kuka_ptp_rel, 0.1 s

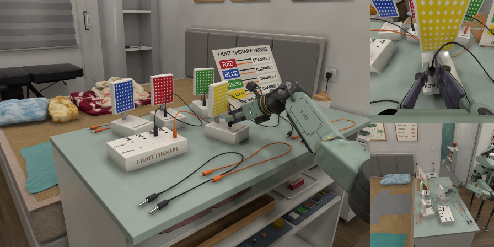R joints -102 79 83 138 131 57 -47, 704 196 928, 86 5 -51, 7 -100 2, 13. Torso joints 619. Base. Camera 51 897 1272, 74 -57 -36, -61 -80 1

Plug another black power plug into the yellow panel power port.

PTP_REL {A1 -0.20, A2 -0.39, A3 0.48, A4 0.12, A5 0.58, A6 -0.13, A7 0.06}
GRIP(0.0)
